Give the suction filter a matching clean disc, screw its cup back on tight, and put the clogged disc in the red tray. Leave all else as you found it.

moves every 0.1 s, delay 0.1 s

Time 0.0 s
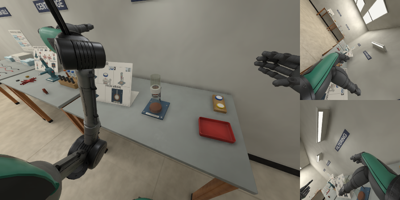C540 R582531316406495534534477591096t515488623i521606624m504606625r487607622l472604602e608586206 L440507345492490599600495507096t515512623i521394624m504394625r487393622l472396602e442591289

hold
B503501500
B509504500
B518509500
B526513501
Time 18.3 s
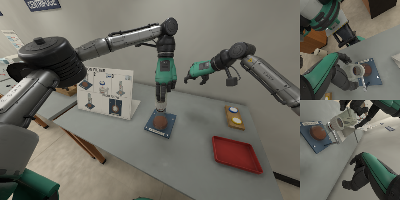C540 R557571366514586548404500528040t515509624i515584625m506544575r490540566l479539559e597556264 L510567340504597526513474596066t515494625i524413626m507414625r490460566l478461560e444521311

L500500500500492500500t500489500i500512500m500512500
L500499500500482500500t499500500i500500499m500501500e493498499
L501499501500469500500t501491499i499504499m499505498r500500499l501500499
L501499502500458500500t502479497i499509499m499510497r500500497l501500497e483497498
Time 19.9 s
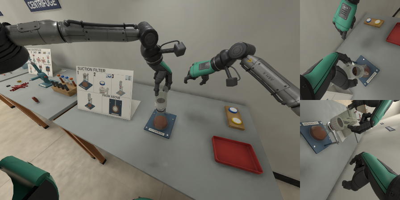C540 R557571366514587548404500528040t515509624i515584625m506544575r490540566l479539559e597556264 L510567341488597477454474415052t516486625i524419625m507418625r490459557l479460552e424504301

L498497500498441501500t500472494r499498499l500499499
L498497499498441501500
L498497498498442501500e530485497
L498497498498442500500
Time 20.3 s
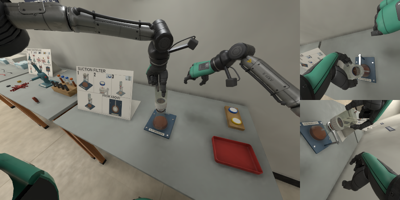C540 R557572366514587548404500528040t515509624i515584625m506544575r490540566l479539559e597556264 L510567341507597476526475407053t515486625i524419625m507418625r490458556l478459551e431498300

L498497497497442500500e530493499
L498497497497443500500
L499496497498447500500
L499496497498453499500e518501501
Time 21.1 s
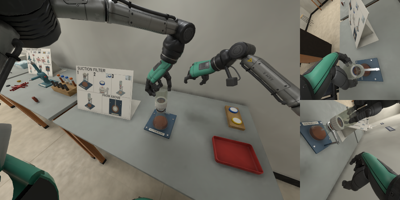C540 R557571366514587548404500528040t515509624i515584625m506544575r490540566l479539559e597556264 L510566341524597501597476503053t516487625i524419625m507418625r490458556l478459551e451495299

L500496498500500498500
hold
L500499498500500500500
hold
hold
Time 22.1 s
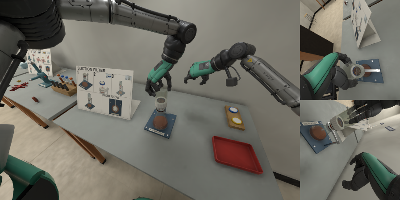C540 R557571366514587548404500528040t515509624i515584625m506544575r490540566l479539559e597556264 L509566341522598501597478505052t515486625i524420625m507419625r490458556l478459551e453496300

Lt501473494i499515498m499516496r500499500l500499500
L500498498500501498500t500487499i499507500m500508499
L500496498500501496500t500501500i500499500m501500500r500501500l500501500
Lm500499500r500501500l500501500
L500497499500502498500t499501500i500499500m500499500
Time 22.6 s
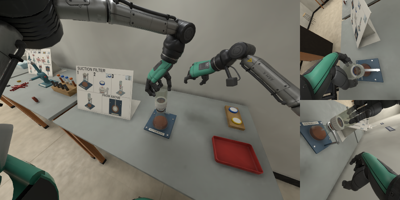C540 R557571366514587548404500528040t515509624i515584625m506544575r490540566l479539559e597556264 L509566341525597501597475505056t516488625i524418625m507417626r490458556l478459551e451495300

L500498499501509499500t499501500i499499500m500499500
L500499500501518500500t499503500i499498500m500498500
L500499501501530500500t499508500i499494500m500493500r500502502l501501502
L501500502501541499500t500506500i500493500m499494500r500501506l501501505e484497498
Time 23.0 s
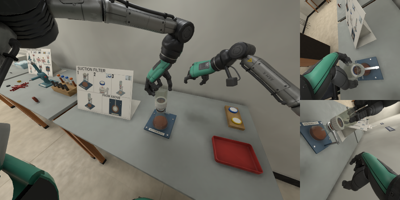C540 R557571366514586548404500528040t515509624i515584625m506544575r490540566l479539559e597556264 L510566341526597498596474491059t515490625i524416625m507415626r490458556l478459551e449495300

L501500502501550499500t500503500i500495500m499498500r500501505l501501504
L501500501501555500500i500501500e473502499
L501500501502557500500r500500502l501501503
L501500501502558499500r500500502e471508500
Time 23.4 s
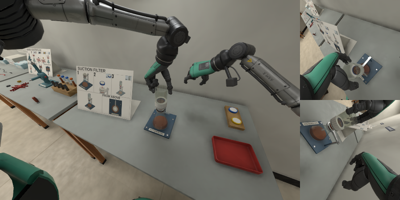C540 R557571366514586548404500528040t515509624i515584625m506544575r490540566l479539559e597556264 L510566341518596481567474430070t515495625i524410625m506411626r490460561l478460555e440495300

L502499501501558499500r500500502
L502499500501557500500r500500502l500500502e475515503
L502500499502557500500r500500502
L501500499502558499500r500500502e480519504
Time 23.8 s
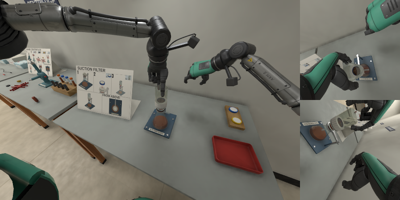C540 R557571366514586548404500528040t515509624i515584625m506544575r490540566l479539559e598556264 L510566341497596474490473404068t515495625i523412625m506411626r490460564l479461558e428500300

L500500499501558499500l500500501
L501499499501557500500r500500501
L501500499501557500500e499522509
L500501498501558499500
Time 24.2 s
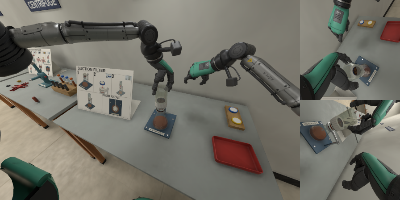C540 R557571366514586548404500528040t515509624i515584625m506544575r490540566l479539559e598556264 L510566341478596485421474445068t515495625i523412625m506412626r490460566l478461559e422509303

L500501497501558499500e510518510
L499500498501558500500
L499500498501558500500e523511510
L499501498501558500500
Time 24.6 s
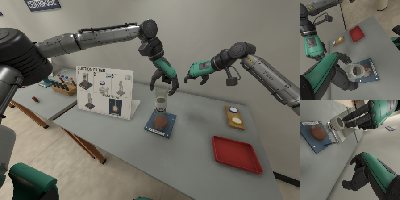C540 R557571366514586548404500528040t515509624i515584625m506544575r490540566l479539559e598556264 L510566341475597507407474525068t515495625i523412625m506412626r490460566l478461560e427517307

L499501498501558499500e527508508
L499501498501557499500
L498501499501553500500e524501503
L498500499502547500500
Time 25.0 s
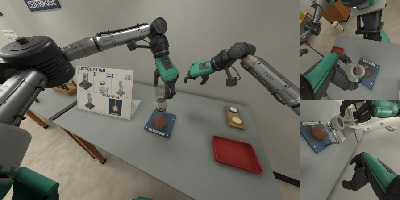C540 R557571366514587548404500528040t515509624i515584625m506544575r490540566l479539559e597556264 L510567340490597523459475587068t515495625i523412625m506412626r490460566l478461560e437521311

L499500499501536500500
L499501500501524501500i500503500m500503500
L500500501501512501500t500494499i500509500m500508499
L500499500500502500500t500490499i500512500m500512499
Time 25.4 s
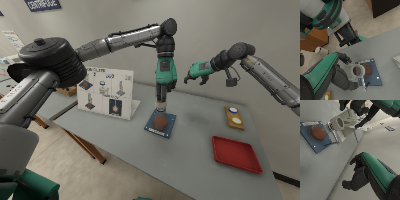C540 R557571366514586548404500528040t515509624i515584625m506544575r490540566l479539559e597556264 L510567340503597526511474596068t515495625i523412625m506412626r490460566l478461560e444522312

L500499499500492500500t500490500i500512500m500512500
L500499500500482500500t500489500i500499500m500499500e493498499
L501499501500469500500i499504500m500503499r500500499l501500499
L501499502499458500500t502479497i499509499m500509497r500500497l501499498e483498498
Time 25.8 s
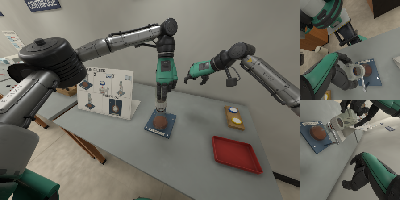C540 R557571366514586548404500528040t515509624i515584625m506544575r490540566l479539559e597556264 L510567340500597526502474597055t514489625i524419626m506419626r490460566l478461560e443521312

L501498501499450500500t503472495i499517498m500516496l501500497
L501498501499445500500r500500497e474494495
L501498501499442500500t503473494i498518497m500518496r500500497l501500497
L501497502499441500500
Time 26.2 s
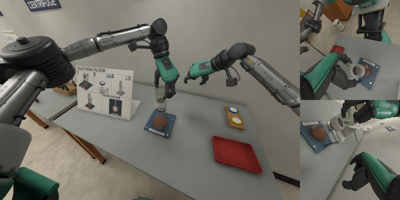C540 R557571366514586548404500528040t515509624i515584625m506544575r490540566l479539559e597556264 L510567341483597520439474574053t514486624i524418626m506418625r490460563l479461557e435520310

L500497502500442500500t504472494m499517496r500500497l500499498e475486489
L500497502500442500500r500500497l500500498
L499496502500442500500
L499497502499442500500m500516496r500499497l500499498e490478488
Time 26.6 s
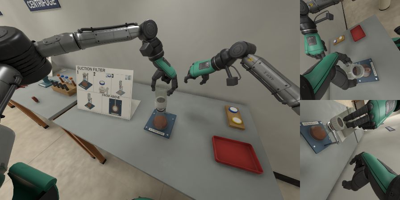C540 R557571366514586548404500528040t515509624i515584625m506544575r490540566l479539559e597556264 L510567341474596500404474501052t516486624i524418625m506419625r490460560l479460554e424515306

L499497501499442500500
L499496500499442501500
L499497500499442501500t501472494r500499499l500499499e511476492
L499497500499442501500
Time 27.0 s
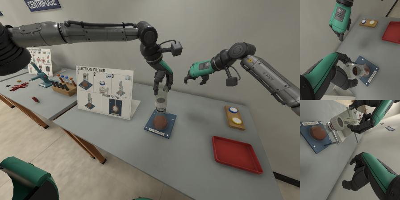C540 R557571366514587548404500528040t515509624i515584625m506544575r490540566l479539559e597556264 L510567341483596480437474427053t516486625i524418625m506419625r490459557l479459552e423507302

L498497499499442501500e523478495
L498497499498442501500r499499499l500499499
L499497499498441501500e531484497
L499497498498441500500
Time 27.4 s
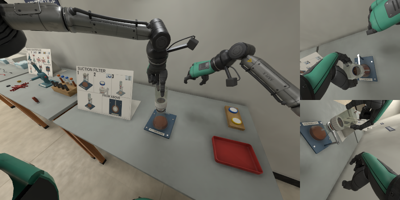C540 R557571366514586548404500528040t515509624i515584625m506544575r490540566l479539559e597556264 L510567341504597475515474404053t516486625i524418625m506419625r490458556l478459551e431498300

L499497498498442500500e529493499
L499497498497443500500
L499496497497447500500e525499501
L500496498497453499500e519501501
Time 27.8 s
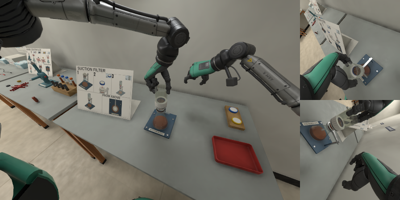C540 R557571366514586548404500528040t515509624i515584625m506544575r490540566l479539559e597556264 L509566341521597488583475449053t515487625i524419625m506419625r490458556l478458551e444494299

L500497498498464499500e513502501
L500496498499476498500
L500496499499487498500
hold
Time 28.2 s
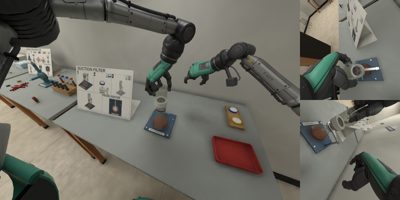C540 R557571366514587548404500528040t515509624i515584625m506544575r490540566l479539559e597556264 L509566341524597501597476500053t515487625i524419625m506419625r490458556l478458551e451495299

hold
L500499499500500500500
hold
hold
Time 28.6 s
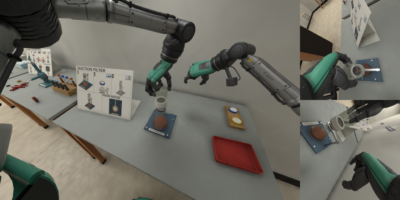C540 R557571366514586548404500528040t515509624i515584625m506544575r490540566l479539559e597556264 L510566341524597501597476505053t515487625i524419625m506419625r490458556l478458551e452495300

hold
L500499499500500500500
hold
hold
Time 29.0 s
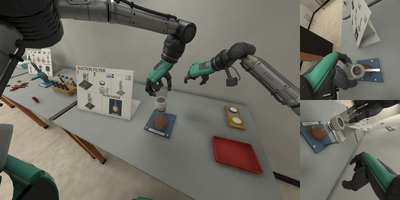C540 R557571366514586548404500528040t515509624i515584625m506544575r490540566l479539559e597556264 L510566341523597501597477504053t515486625i524419625m506419625r490458556l478458551e452495300

hold
L500499499500500500500
hold
hold
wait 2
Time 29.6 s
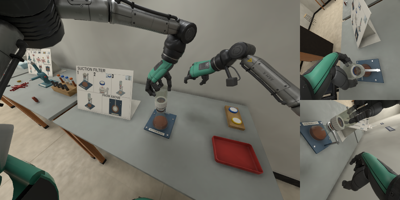C540 R557571366514586548404500528040t515509624i515584625m506544575r490540566l479539559e597556264 L509566341522597501597478504052t515486625i524419625m506419625r490458556l478458551e452495300

L500498499500500498500t501484498i499509500m500509499
L500496499500500496500t500498500i500501500m500501500
Lt500501500i500499500m500499500
L500497500500502498500t500501500i500499500m500499500
L500498500500509499500t500502500i500499500m500499500
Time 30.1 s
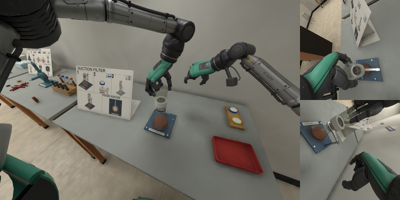C540 R557571366514587548404500528040t515509624i515584625m506544575r490540566l479539559e598556264 L510566341525597501597475504057t515488625i524416626m506417626r490458556l478458551e451495300

L500499500501518500500t500502500i500498500m500498500
L500499501501530500500t500508500i500494500m500494500r500502502l500501501
L500500502501541499500t500506500i500494500m500493500r500502506l501502505e484497498
L500500502501550499500t500504500i500497500r500500505l500502504
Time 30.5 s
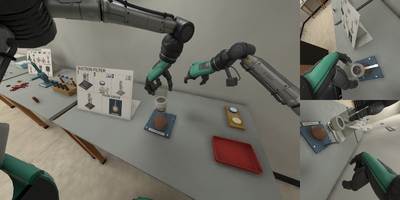C540 R557571366514586548404500528040t515509624i515584625m506544575r490540566l479539559e597556264 L510565341525597494594474478062t515491625i524413626m506414626r490458556l478458551e448495300

L501500501502555500500i500501500m501500500r500500504l501502506e474501499
L501500501502557500500t500499500r500500502
L502499501501558499500i500502500r500500502l501501504e471508500
L502500501501558499500m500501500r500500502
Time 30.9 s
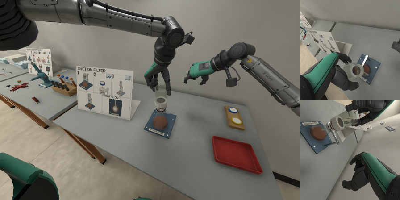C540 R557571366514586548404500528040t515509624i515584625m506544575r490540566l479539559e597556264 L510566341511597476541474412069t515495625i524411626m507411626r490459562l479461558e434497300

L502500500502557500500r500500502
L502499499502557500500r500500502e477517503
L501499499501558500500r500500502
L501499499501558499500e486521506
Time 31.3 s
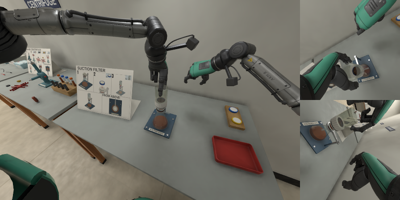C540 R557571366514586548404500528040t515509624i515584625m506544575r490540566l479539559e598556264 L510566341491597476470474408068t515494625i524412626m507412626r490459564l479461559e426502300

L500500499501557499500
L500500499501557499500
L500501498501558500500e506519510
L500501498501558500500
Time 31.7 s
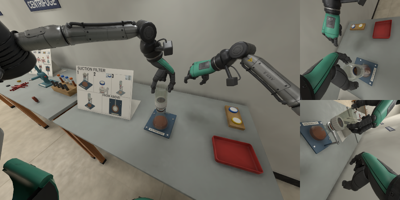C540 R557571366514586548404500528040t515509624i515584625m506544575r490540566l479539559e598556264 L510566341476597490410474464068t515494625i524412626m507412626r490459566l479461559e422512304

L500500497501558500500
L499501497501558499500e521512510
L499501498501558499500
L499501499501558500500
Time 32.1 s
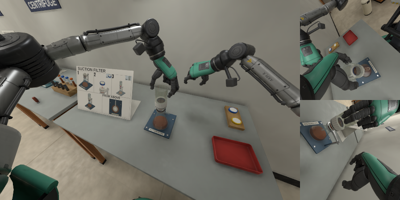C540 R557571366514586548404500528040t515509624i515584625m506544575r490540566l479539559e597556264 L510566341477597512415474545068t515494625i524412626m507412626r490459566l479461559e429518309

L499501498501557500500e528505506
L499501498501553500500
L498500499502547500500e520499502
L498500500501536500500
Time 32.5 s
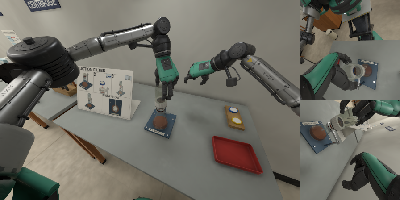C540 R557571366514586548404500528040t515509624i515584625m506544575r490540566l479539559e597556264 L510567340494597525476475594068t515494625i524412626m507412626r490459566l479461559e440521311

L499500500501524500500t500499500i500502500m500503500
L500501500500512500500t500493500i500508500m500508500
L500500500500502501500t500490500i500511500m500512500
L500499500500492501500t500490500i500511500m500512500
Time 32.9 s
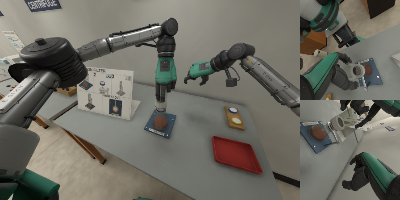C540 R557571366514586548404500528040t515509624i515584625m506544575r490540566l479539559e597556264 L510567341504597525514474596063t515493625i524415626m506415626r490459566l479461559e444522312

L500499500500482500500t499496500i500499500m500499500
L501499501500469500500t501491499i499504499m500505498r500500499l500500499e489497499
L501498502500458500500t502480497i498509499m499510497r500500497l500500498
L502498501500450500500t503472495i498516498m499517496l501500497e478497497
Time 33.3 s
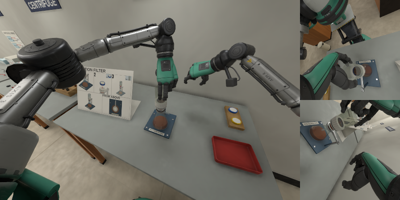C540 R557571366514586548404500528040t515509624i515584625m506544575r490540566l479539559e597556264 L510567341497597525489474596056t514488625i524418626m507417626r490459566l479461559e442521311

L501497501499444500500r500500497
L501497502499442500500t502473494i498518497m500518495r500500497l501499497e471491492
L501497502500442500500t502473494m500518496
L500496502500442500500r500500497l500499498
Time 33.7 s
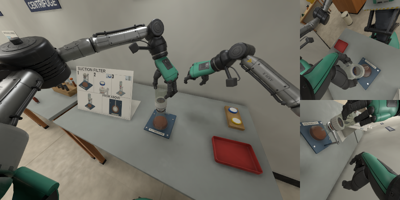C540 R557571366514586548404500528040t515509624i515584625m506544575r490540566l479539559e597556264 L510567341479597515424474559052t515486625i524419625m506418625r490459562l479461556e432520309

L500496502500442500500r500499497l500500498e478484488
L500496502500442500500e484478487
L499496502500441500500r500499497l500499498e490478488
L499496502499442500500e498478490
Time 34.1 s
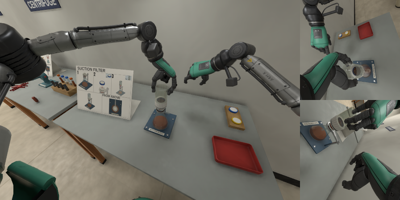C540 R557571366514587548404500528040t515509624i515584625m506544575r490540566l479539559e597556264 L510567340474596494406474480052t516486625i524419625m506419625r490459559l479460553e423513305

L499496501499442500500e505477491
L498496500499442501500t501472494r500499499l500499499e512476492
L498496500499442501500e517476493
L498496499498442501500e523478495
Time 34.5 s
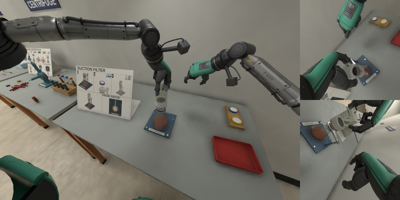C540 R557571366514587548404500528040t515509624i515584625m506544575r490540566l479539559e597556264 L510566341488597477454474415052t516486625i524419625m506419626r490458557l478459552e424503300

L498496499498442501500e528482497
L498496498498442500500e529486498
L498496498498442500500e530489498
L499496497497442500500e531492499
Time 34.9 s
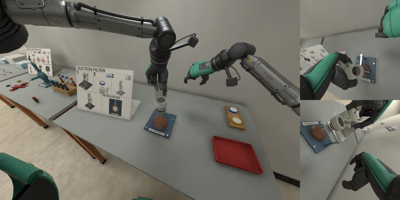C540 R557571366514587548404500528040t515509624i515584625m506544575r490540566l479539559e597556264 L510566341510597477535475410052t516486625i524419625m506419626r490458556l478458551e434496299

L499496497497442500500e529497501
L499496497498447499500e524500502
L500498496498453499500e518503502
L500501498498464499500e512505503
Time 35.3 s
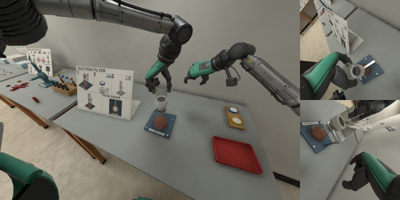C540 R557571366514586548404500528040t515509624i515584625m506544575r490540566l479539559e597556264 L510565341524597492591475466052t515486625i524419625m506419626r490458556l478458551e447494299

L501501499498476499500
L500501499498488500500
hold
L500501500500500499500
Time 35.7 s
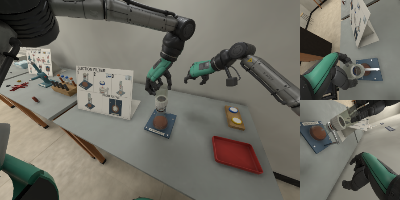C540 R557571366514586548404500528040t515509624i515584625m506544575r490540566l479539559e597556264 L510565341525597501597475504052t515486625i524419625m506419626r490458556l478458551e451495299

hold
hold
L501492500
L501483500
